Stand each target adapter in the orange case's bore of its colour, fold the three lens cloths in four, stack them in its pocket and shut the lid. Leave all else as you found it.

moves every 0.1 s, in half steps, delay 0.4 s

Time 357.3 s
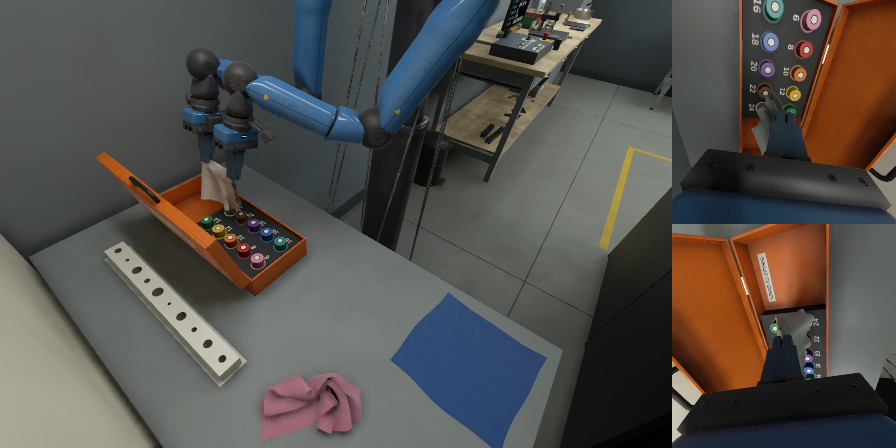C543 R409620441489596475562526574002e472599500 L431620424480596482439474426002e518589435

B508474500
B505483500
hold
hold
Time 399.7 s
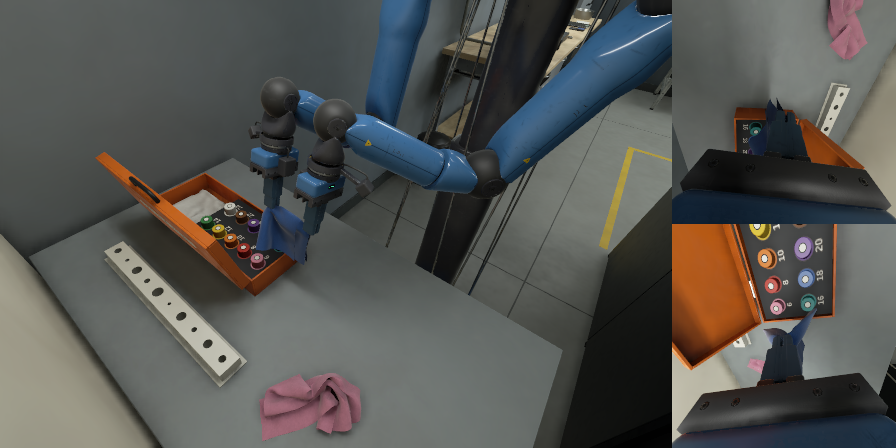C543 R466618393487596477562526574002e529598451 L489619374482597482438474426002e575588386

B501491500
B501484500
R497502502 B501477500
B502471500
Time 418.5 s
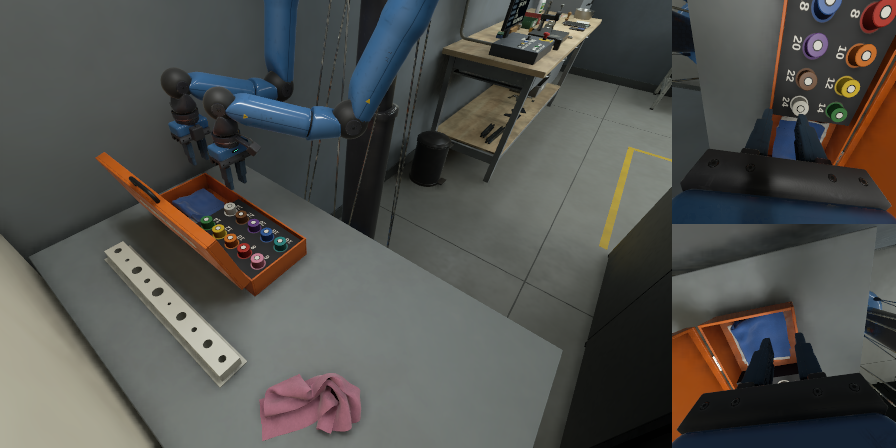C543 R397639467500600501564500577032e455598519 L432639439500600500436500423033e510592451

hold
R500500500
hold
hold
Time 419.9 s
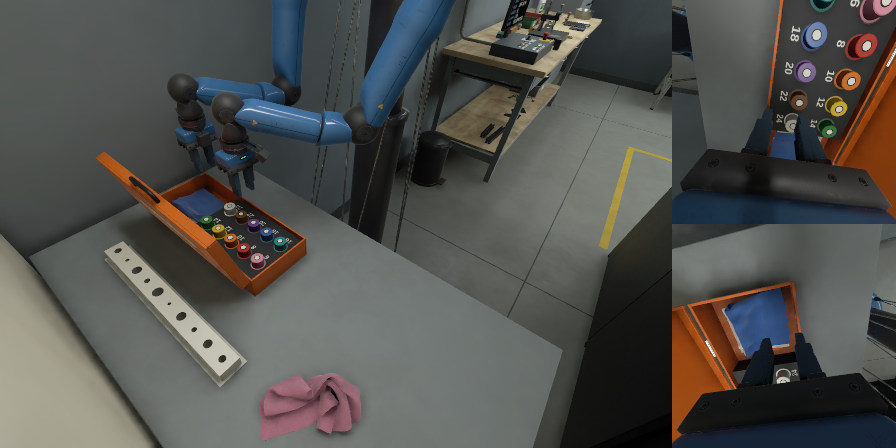C543 R408639456500600500564500577032e466598507 L443639427500600500436500423033e521592439

B509564501
B509566501
B509567501
B509564501
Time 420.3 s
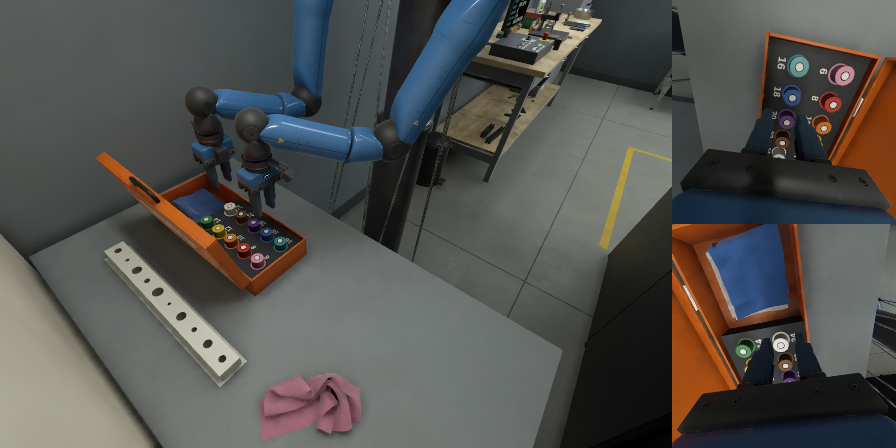C543 R426639436500600501564500577032e484598488 L461639407500600500436500423033e539592419

B508561501
B508557501
B507552500
B506546500
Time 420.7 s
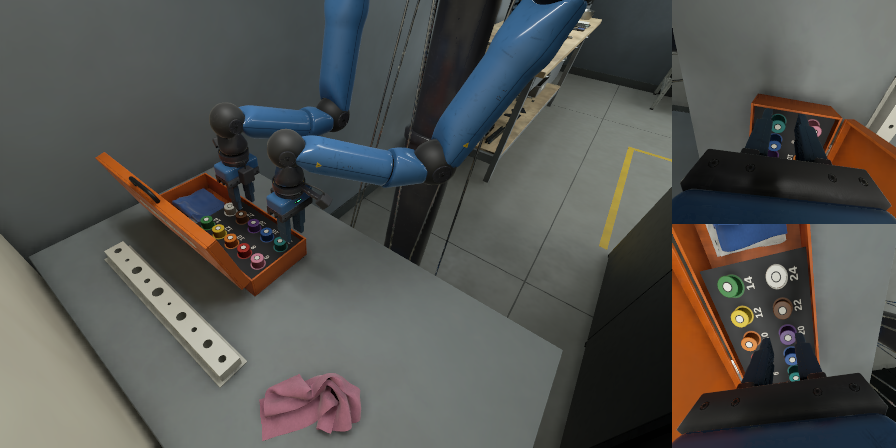C543 R447639413500600501564500577032e504598466 L482639385500600500436500423033e560592398

B505539501
B504531501
B503523500
B502515500
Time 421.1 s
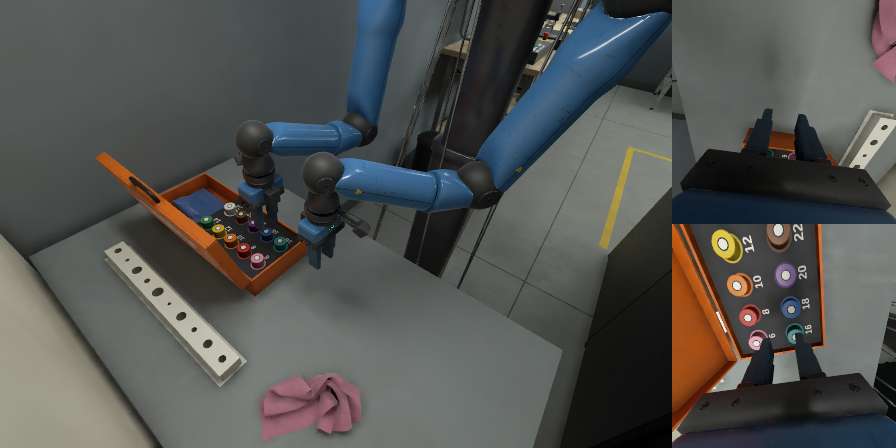C543 R463639396500600501564500577032e520598448 L498639367499600500436500423033e576592380

hold
hold
hold
hold
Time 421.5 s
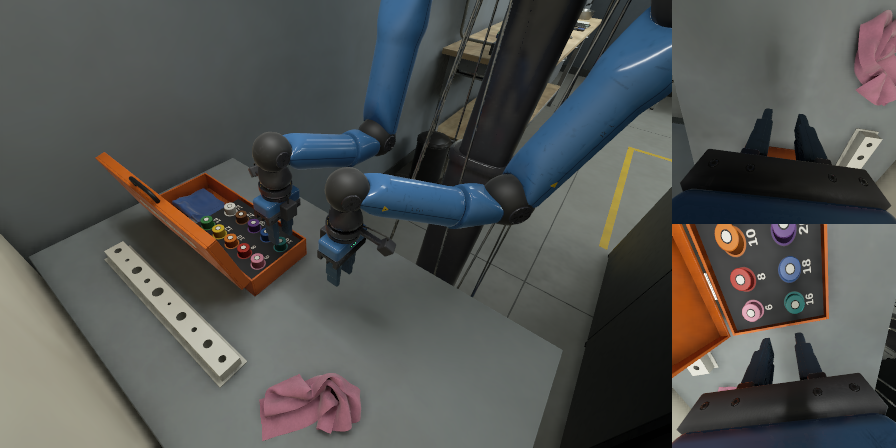C543 R471639387499600501563500577032e528598440 L506639359499600500437500423033e584592372

hold
hold
R508500490 L506500491 B500500500
R513502483498500501500 L507504484
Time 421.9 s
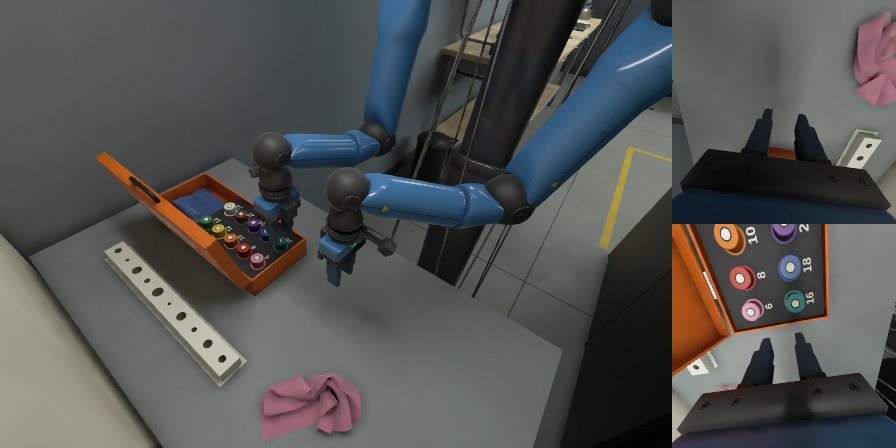C543 R470639388500600501564500577032e528598440 L505639360500600500437500423033e584592372

R521504470 L510508475498500501500
R531504459497500502500 L516510462497500502500
R540506444495500503500 L522512448495500503500
R547508435495500503500 L525514442496500505500
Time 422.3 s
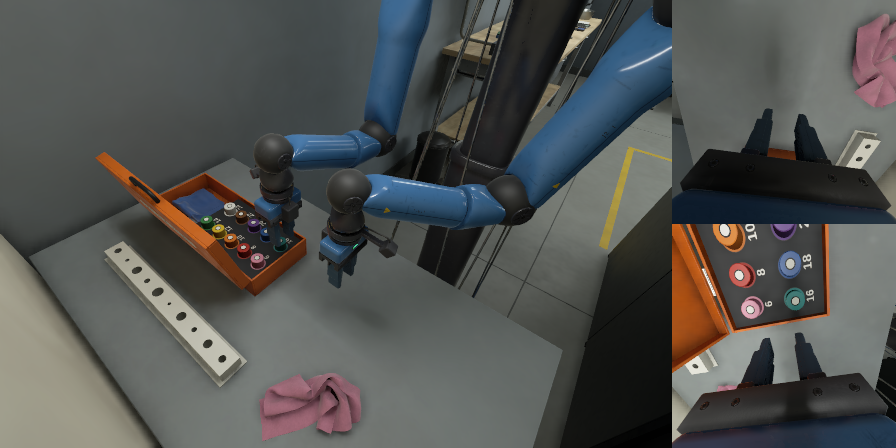C543 R472639386499600500564500577032e528598440 L506639358500600500437500423033e584592372

R550508433497500502500 L527516438498500504500
R548508434497500502500 L525516439495500503500
R538510433495500503500 L526516441
R529512430495500503500 L525516442495500503500
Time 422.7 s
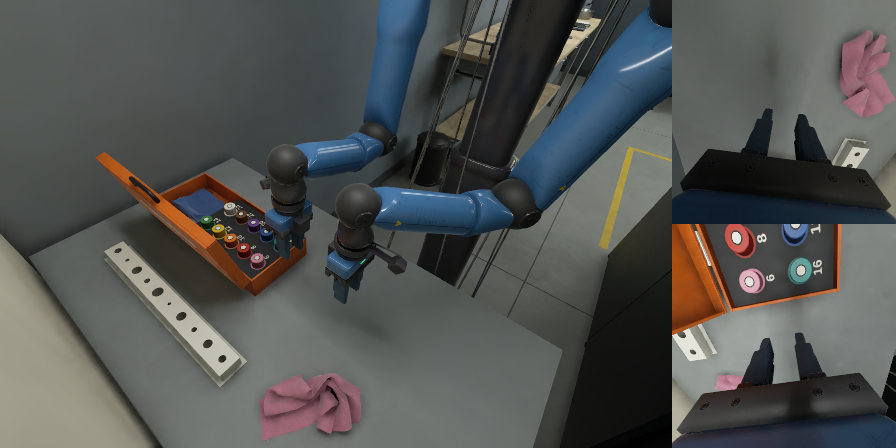C543 R480641375497600498564504577032e528598439 L510642347497600497437496423033e589594370

R520518426494500502500 L525516442495500503500
R513520423494500502500 L524516440495500503500
R509520424495500503500 L525516439495500503500
R506520423495500503500 L525516442
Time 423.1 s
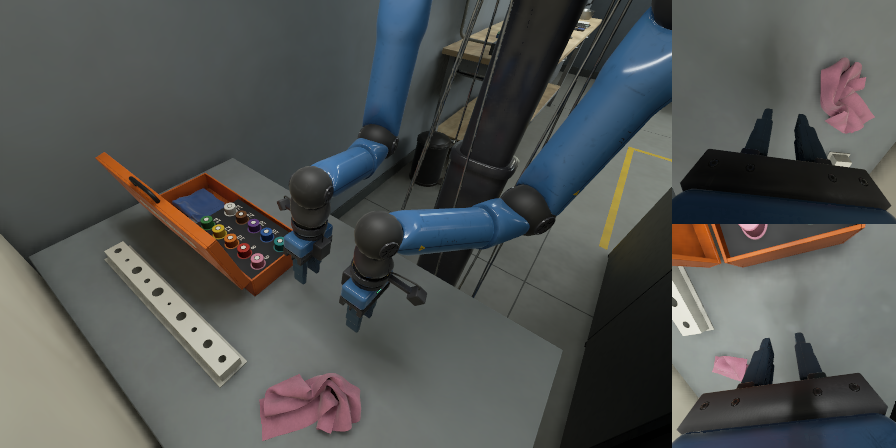C543 R489643359495600495563507577032e527598433 L516645334495600494437492423033e593595367

R507520429495500503500 L522514448497500502500
R506516442 L519510455495500503500
R503510460497500502500 L515506467
R502504477 L507504481498500501500
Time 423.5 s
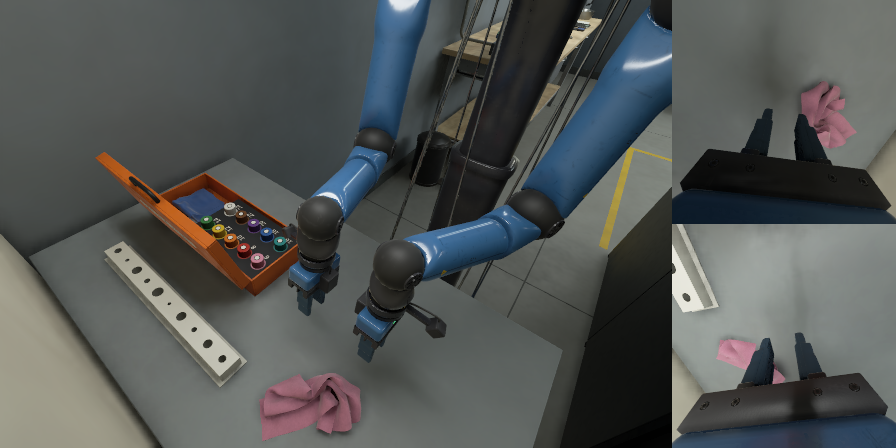C543 R491648342493599492563511577032e524595421 L522649321493599492437489423033e595595365

R501502490 L503500493
hold
hold
hold
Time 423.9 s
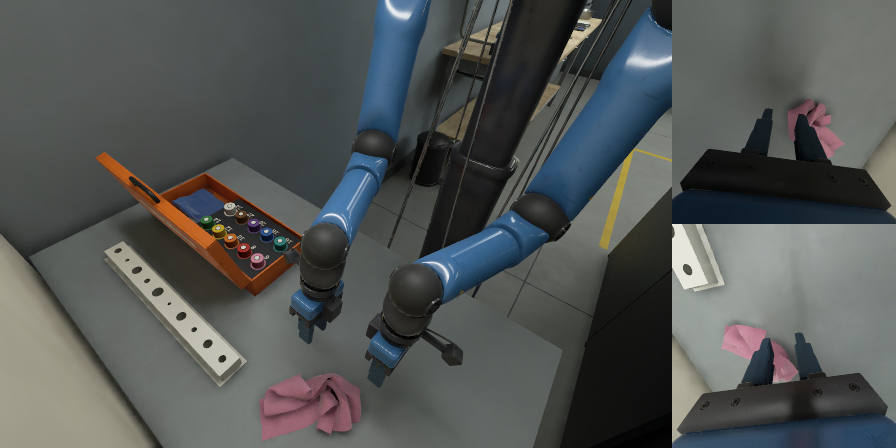C543 R492651332491599490563514576032e523592414 L525651313491599490437487424033e596595364

R499502498 L497502499
R496506493500502500500 L494506499500500500497
R491512486501506497500 L491510496503500501500
R488516481500508496500 L485516495503498501500
R483520477500508496500 L481520493504498500500
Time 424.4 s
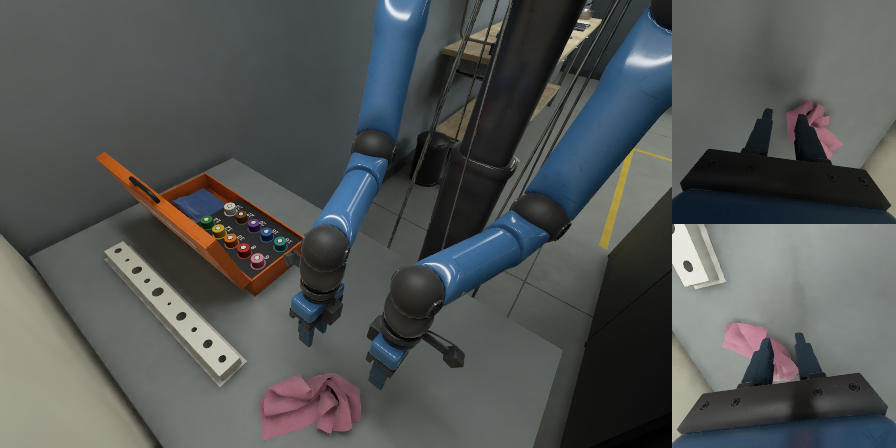C543 R492651332491599489563514576032e523592414 L525651313491599490437486424033e596595364

R481524474501510497497 L480522494506498501500
R483524473501510497500 L480522494504498502500
R485524472500510496500 L480522494504498500500
R483524473500510496500 L480520494504498500497
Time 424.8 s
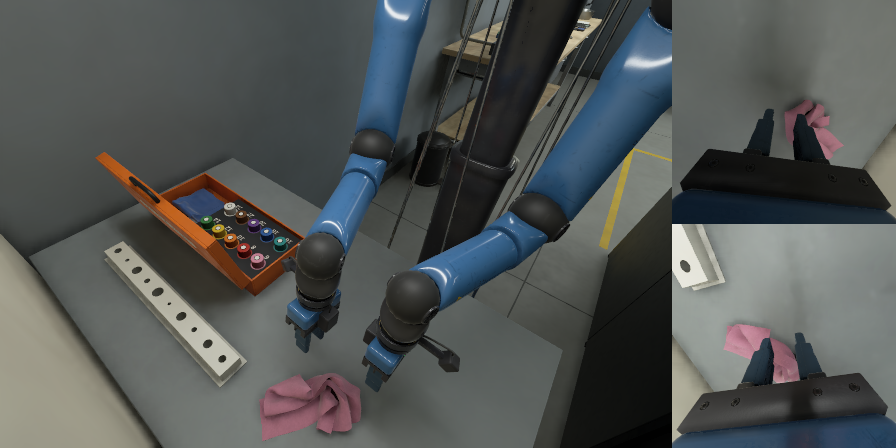C543 R490654329493599490567512573032e520590409 L522654312491599491438488423030e593594361

R481524474501510494500 L479520492504498502500
R485522476500510496500 L481520493503498501500
R487518480501508497500 L485516495503498501500
R491512486 L489510497503498501500
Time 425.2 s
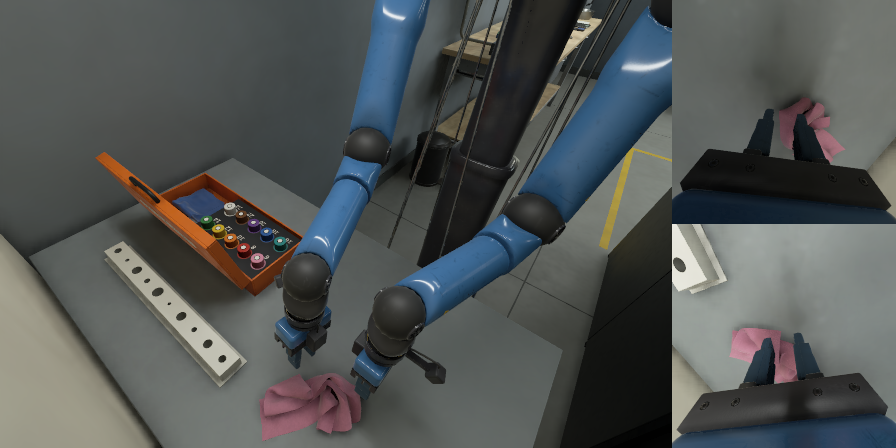C543 R486660322495599491573510568029e516584400 L518659310491599495439491422030e588592358

R495506492499502498500 L494506499
L497502499
R500498500
hold
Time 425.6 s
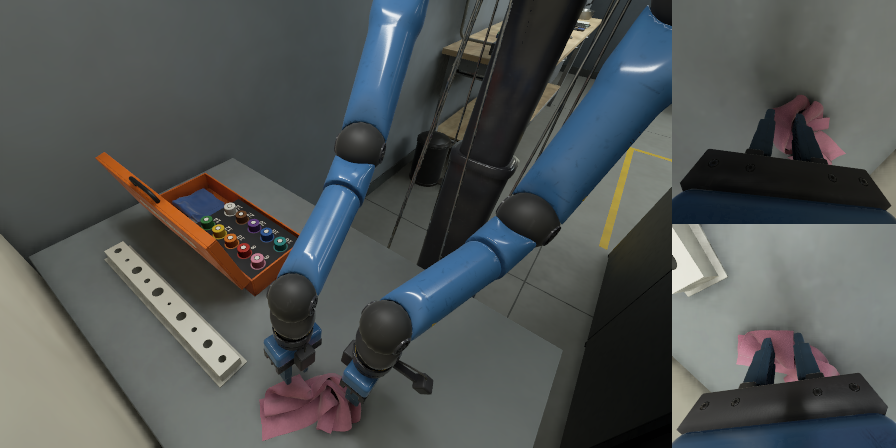C543 R482665318497600492577507563029e512577391 L514663309491600497440492420027e584589355

hold
hold
R500502500 L500502500500500500497
R499510498 L499514503
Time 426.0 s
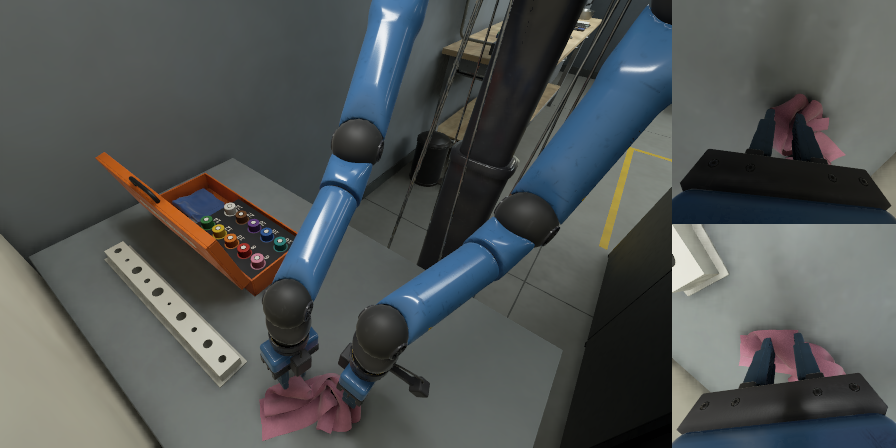C543 R482665317498600492578507563029e511576390 L513664309491600498440492420027e583589354

R498520497 L498524504
R498524497 L498530504
R498522497 L497530502
R499518498 L498524501
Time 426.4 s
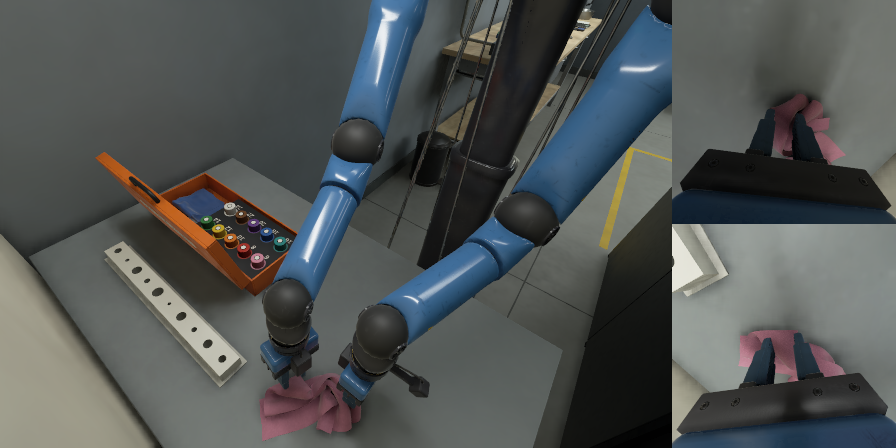C543 R482667317498600492578507563029e511575389 L513666309491600498440493420024e583589354

R501510502 L500518500
hold
R499502503 L504508502500500500497
L501508502500500500490
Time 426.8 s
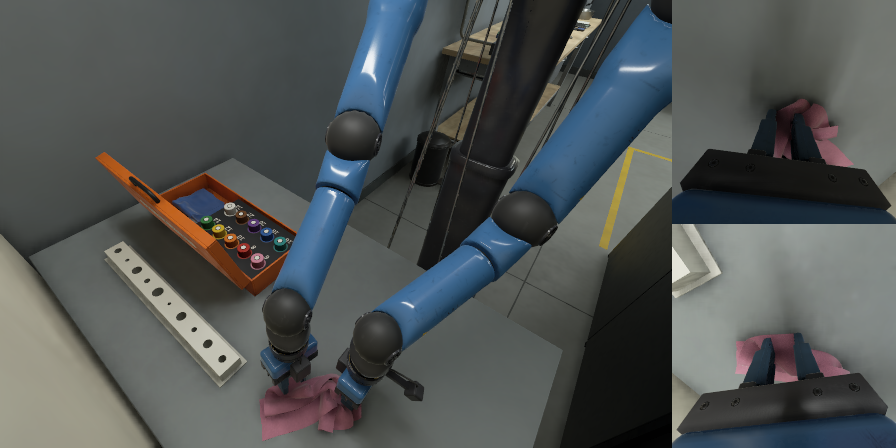C543 R482672316498600492578507563029e507567382 L512671309491600497440492420024e581588353

R499502498 L503508501502500499490
L503508501502500499490
L503508501500500500505
L501508502500500500509
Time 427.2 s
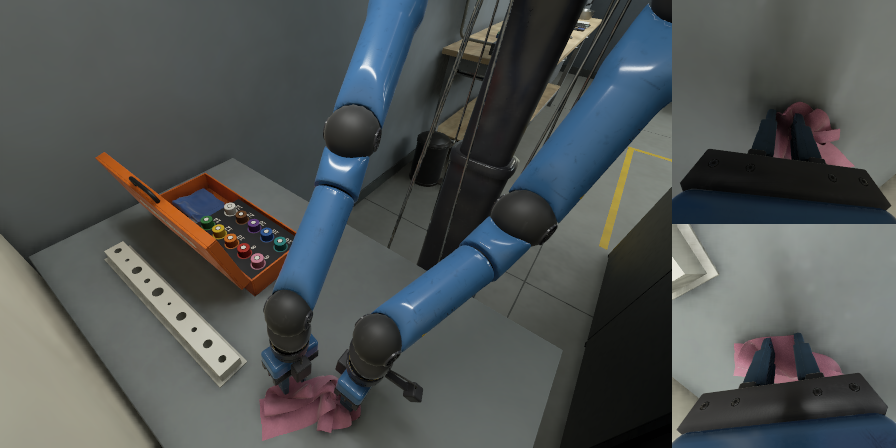C543 R482672317498600492578507563029e507566381 L512672309491600497440492420024e580587353

hold
hold
Re497490492
hold
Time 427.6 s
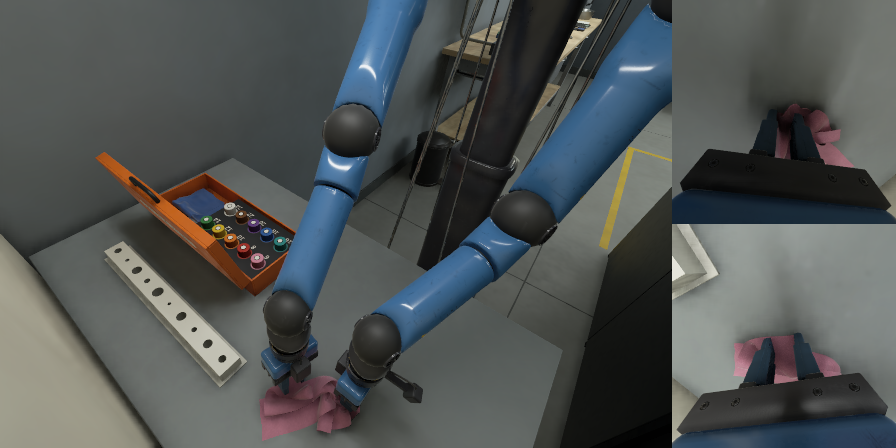C543 R482672317498600492578507563029e507565381 L512672309490600497440492420027e580587353

hold
hold
hold
hold
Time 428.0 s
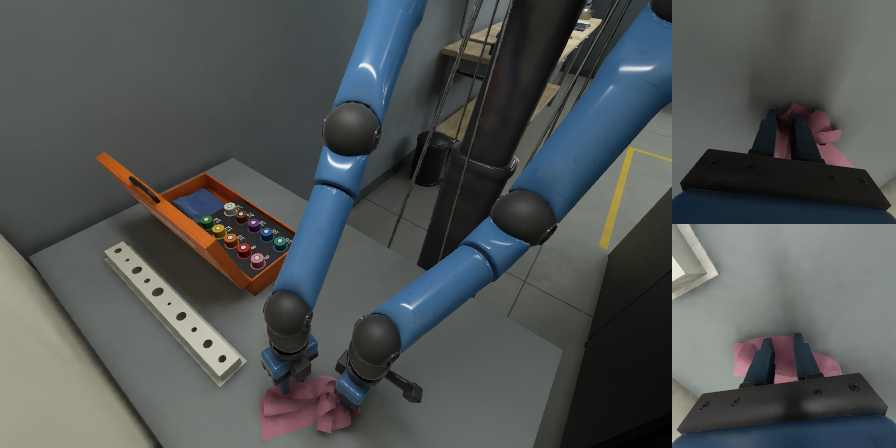C543 R482672317498600492578507563029e507564380 L512672309491600498440493420023e580587353

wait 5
R499498498e508522516
R500494500e513540528
Re508526521
hold
hold
R499500498
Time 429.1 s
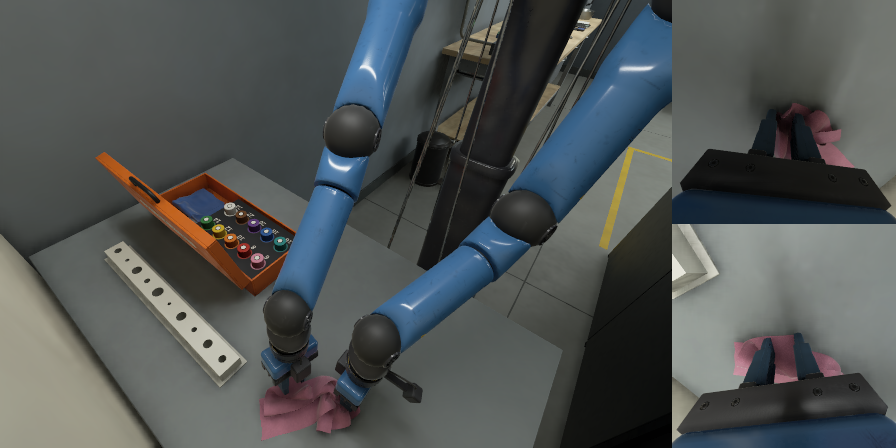C543 R482671317498600492578507563029e508568383 L512672309491600498440493420023e580587353

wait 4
R499500498e503510505
Re507528515 L503506501e505514504
Re509544522 Le509524506
Re510552524 Le510532508
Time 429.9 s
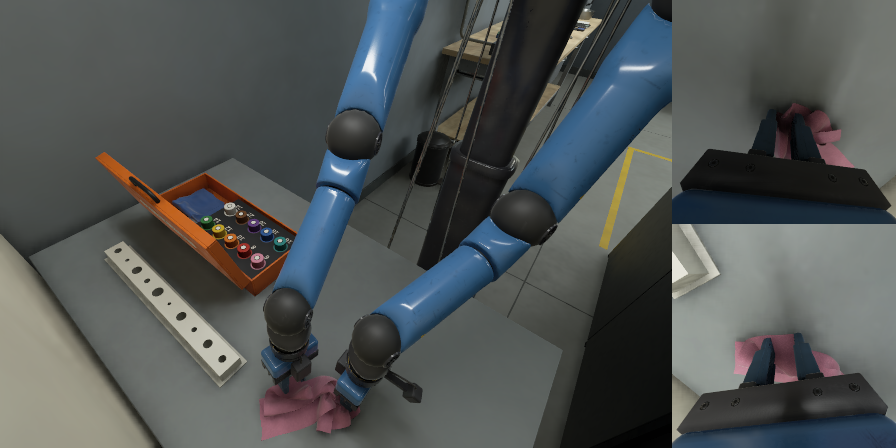C543 R482671317498600492578507563029e508569384 L512672309491600498440493420023e580587353

Re509552522 Le510536508
Re507550519 Le509536506
Re507540515 L503508501e508532505
Re504530510 Le505524504
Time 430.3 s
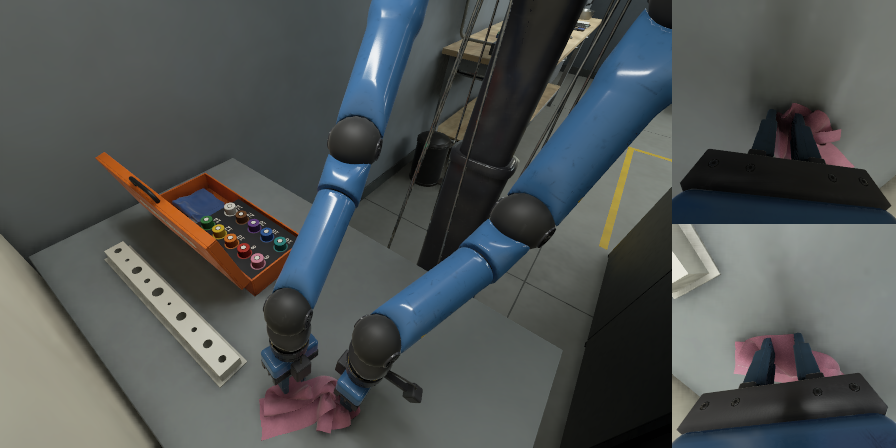C543 R482671317498600492578507563029e510578388 L512672309491600498440493420023e581591354

R499502498
hold
hold
R500500500
